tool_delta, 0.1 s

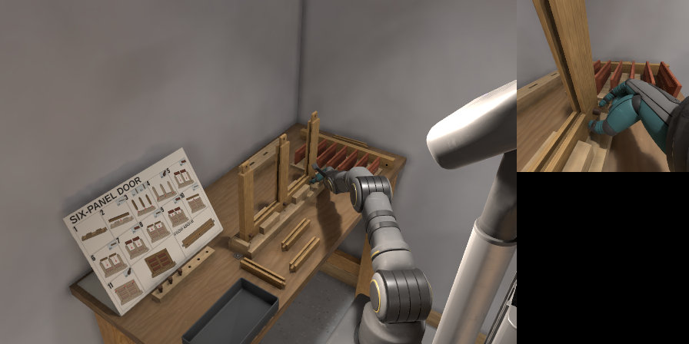R 200 921 1313, -59 65 48, 61 -4 79, 20, tips 12 16 104, 13 61 105, 5 36 61. Base. Camera 979, 0 56 83, 100 0 0

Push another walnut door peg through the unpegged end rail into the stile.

R496500495500500500501t503498500i500500500m500500501 B500500500
